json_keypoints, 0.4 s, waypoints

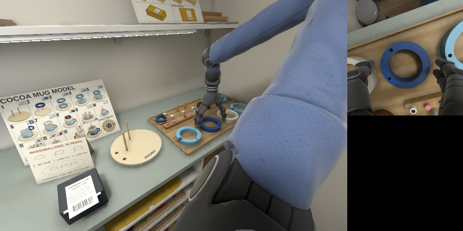R 274 -810 47, -11 4 -99, 68 73 -4, 147, tips 0 -85 177, 15 84 178, -15 84 178. Base. Head -60 32. Camera 97 -86 528, 43 -73 -53, -86 -51 0
{"arm": {"points": [287.2, -815.5, 166.6, 217.1, -871.0, 51.0, 331.3, -749.6, 43.9], "thumb": [0.0, -85.5, 176.7], "index": [15.2, 83.5, 177.9], "middle": [-15.2, 84.2, 178.1]}, "base": [0.0, 0.0, 0.000], "head": [-1.040, 0.553]}

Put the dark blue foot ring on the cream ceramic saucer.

{"arm": {"points": [284.4, -817.7, 168.1, 214.1, -873.5, 52.6, 328.8, -751.5, 45.3], "thumb": [0.0, -85.6, 176.6], "index": [15.2, 83.3, 178.2], "middle": [-15.2, 85.0, 177.9]}, "base": [-0.1, -0.1, 0.000]}
